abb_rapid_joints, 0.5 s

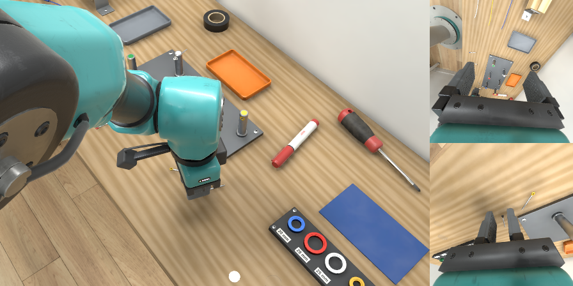R joints -18 49 106 -34 35 66, 617 -75 37, 0 0 -100, 31 95 0, 24. L joints -2 32 79 -22 72 -71, 674 358 296, 0 1 -100, 99 16 0, 94. Camera 408 -373 645, 38 45 -81, 79 -61 2
T_ROB_R: MoveAbsJ [-17.9,49.3,106.3,-34.0,35.4,66.0], vmax, fine, tool0;
T_ROB_R: g_MoveTo 23.5;
T_ROB_L: MoveAbsJ [-1.9,31.9,78.5,-21.5,71.7,-71.4], vmax, fine, tool0;
T_ROB_L: g_MoveTo 94.0;

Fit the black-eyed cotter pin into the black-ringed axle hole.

T_ROB_R: MoveAbsJ [-17.3,50.8,106.6,-35.8,33.8,68.0], vmax, fine, tool0;
